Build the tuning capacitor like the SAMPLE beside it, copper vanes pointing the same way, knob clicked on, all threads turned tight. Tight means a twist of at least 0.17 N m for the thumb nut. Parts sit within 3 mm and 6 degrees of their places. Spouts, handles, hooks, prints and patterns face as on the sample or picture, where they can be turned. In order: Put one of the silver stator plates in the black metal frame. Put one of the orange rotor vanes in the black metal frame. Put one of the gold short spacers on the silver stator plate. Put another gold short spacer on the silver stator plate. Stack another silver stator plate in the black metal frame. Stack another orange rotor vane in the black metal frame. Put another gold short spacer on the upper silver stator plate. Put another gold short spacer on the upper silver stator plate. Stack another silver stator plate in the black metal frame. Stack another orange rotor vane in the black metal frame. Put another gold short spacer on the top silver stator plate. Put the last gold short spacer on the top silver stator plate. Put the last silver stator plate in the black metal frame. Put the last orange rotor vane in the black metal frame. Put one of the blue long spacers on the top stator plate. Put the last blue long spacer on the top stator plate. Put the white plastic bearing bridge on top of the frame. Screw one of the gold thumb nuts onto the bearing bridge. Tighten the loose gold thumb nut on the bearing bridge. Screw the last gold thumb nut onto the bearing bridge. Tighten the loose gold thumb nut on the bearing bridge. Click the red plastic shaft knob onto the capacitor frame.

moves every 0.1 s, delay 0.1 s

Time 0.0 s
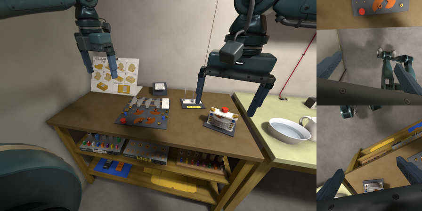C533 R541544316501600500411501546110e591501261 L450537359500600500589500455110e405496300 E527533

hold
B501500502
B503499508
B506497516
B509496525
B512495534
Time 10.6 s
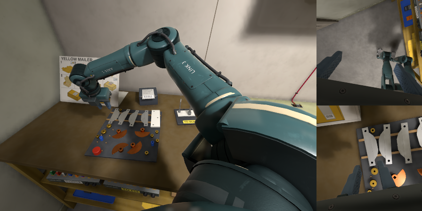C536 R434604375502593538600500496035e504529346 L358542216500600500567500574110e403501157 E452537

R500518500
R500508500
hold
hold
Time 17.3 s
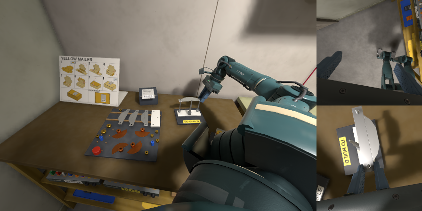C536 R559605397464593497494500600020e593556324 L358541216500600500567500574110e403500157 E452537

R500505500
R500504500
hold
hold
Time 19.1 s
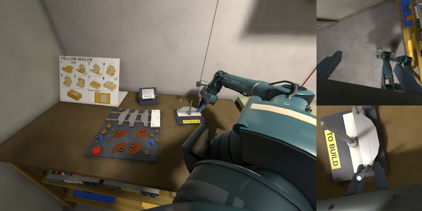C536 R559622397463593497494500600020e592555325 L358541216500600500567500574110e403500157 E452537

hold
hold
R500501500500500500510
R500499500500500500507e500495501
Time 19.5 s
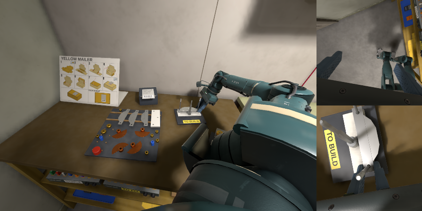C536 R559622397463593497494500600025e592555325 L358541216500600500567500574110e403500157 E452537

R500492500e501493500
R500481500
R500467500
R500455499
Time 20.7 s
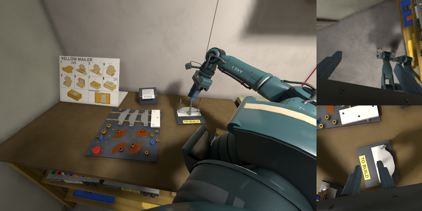C536 R536593381470595501501499600033e596555321 L358541216500600500567500574110e403500157 E452537

R454503469499506494500e493492511
R454503469499506494500e489490516
R454502469499506494500e483488521
R454502469499507494500
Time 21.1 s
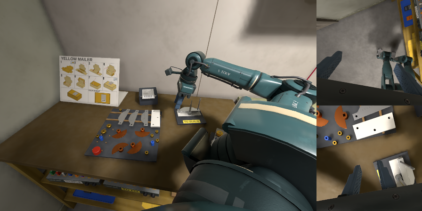C536 R516594368479598502509500600033e591551327 L358541216500600500567500574110e403500157 E452537

R453502469499507494500
R454503469499506493500
R454503469499506493500
R454505469499507494500
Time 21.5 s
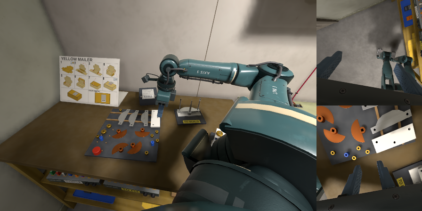C536 R496595355489599503518499598033e577543340 L358542216500600500567500574110e403500157 E452537

R454509469498507494500e448479527
R456514470498506494500
R460523474499506495500
R466532477499505496500
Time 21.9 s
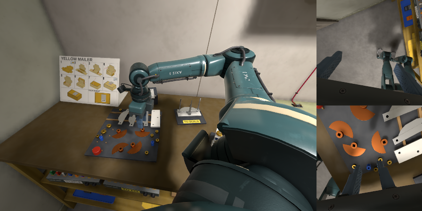C536 R478601343498600502527499596033e553536350 L358541216500600500567500574110e403500157 E452537

R476536484499503498500
R486536490499501499500
R494527496
R498517499
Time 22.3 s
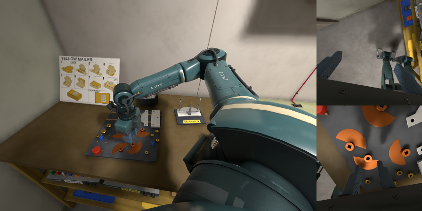C536 R471615338501600500529499596033e541539353 L358541216500600500567500574110e403500157 E452537

R500508501
hold
hold
R500500500
hold
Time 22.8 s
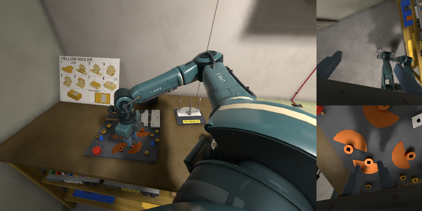C536 R471618338501600500529499596033e541540353 L358541216500600500567500574110e403500157 E452537

R500504499
R500508499
R500511499
R500511500
R500512500500501501500
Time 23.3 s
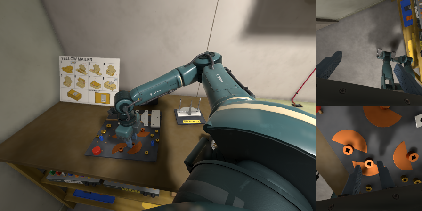C536 R471621338501600500529499596033e540542353 L358541216500600500567500574110e403500157 E452537

R500511500
R500508500500500500500
R500505500
R500503500
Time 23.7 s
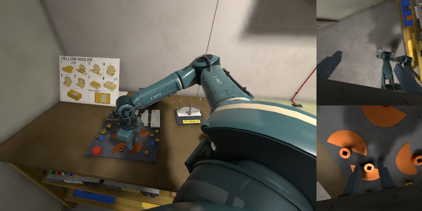C536 R471625337500600500530500595033e540543354 L358541216500600500567500574110e403500157 E452537

R500501500
hold
R500499500500500500477
hold
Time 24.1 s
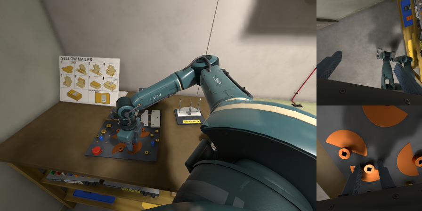C536 R471626337500600500530500595033e539543354 L358541216500600500567500574110e403500157 E452537

R500500500
hold
hold
hold
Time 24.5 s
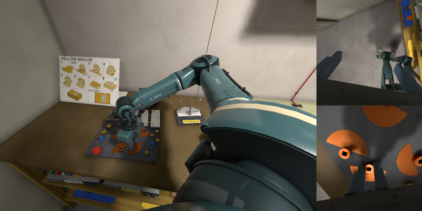C536 R471625337500600500530500595018e539543354 L358541216500600500567500574110e403500157 E452537

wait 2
R500493500
R502484501e504492499
R510474507500499500500e518487498
R520468514500498500500
R530470522500495500500
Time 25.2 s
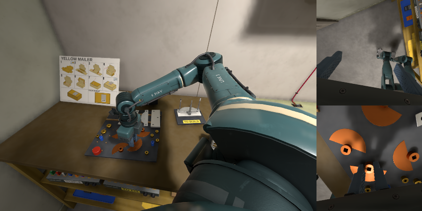C536 R474618339500600501529499596018e547539352 L358541216500600500567500574110e403500157 E452537

R537476526499491500500
R540481528499488500500
R541484529500486499500
R542486530501485499500
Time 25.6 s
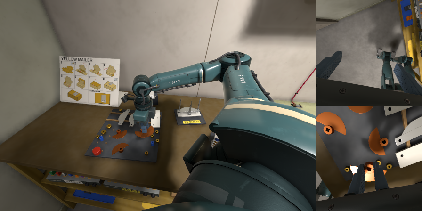C536 R489608350500600500516500599018e566541346 L358542216500600500567500574110e403501157 E452537

R542487530500484500500
R542488531500484500500
R542489530500484499500
R542489530500484499500
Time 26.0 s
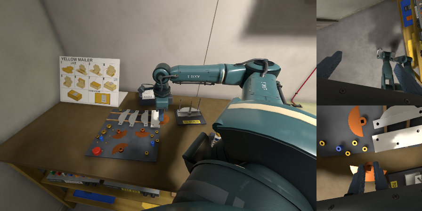C536 R507603363500600500493500600018e580545338 L358542216500600500567500574110e403501157 E452537

R542489530500484500500
R542489531501485500500e516510485
R542490531501485500500e513510487
R542491530500486500500e509508490
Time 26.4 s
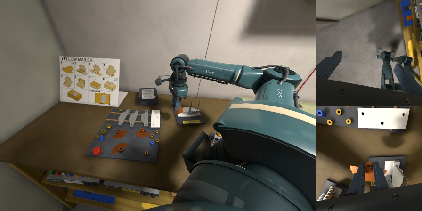C536 R525598376500600500471500596018e587549332 L358542216500600500567500574110e403501157 E452537

R541493530500488499500e506504494
R536497526500493499500
R530500522500496499500
R520504515
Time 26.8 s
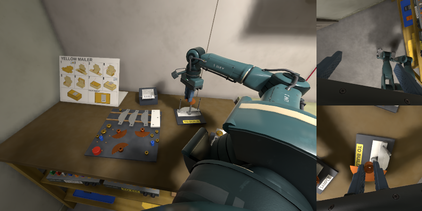C536 R541595387501600499458501591018e589549330 L358541216500600500567500574110e403500157 E452537

R510507508
R504505503
hold
hold
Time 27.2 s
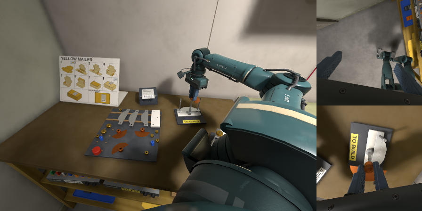C536 R546597391501600500457501590018e589549330 L358541216500600500567500574110e403500157 E452537

hold
R499504500
R499508500
R499514500501499500500
R500518500
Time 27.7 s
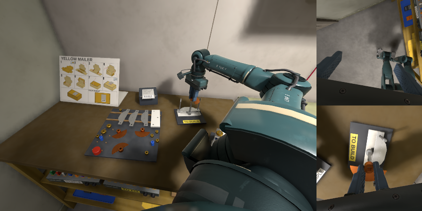C536 R545599391501600500457501590018e589549330 L358541216500600500567500574110e403500157 E452537

R500522500501499500500
R500525500
R500526500
R500525500
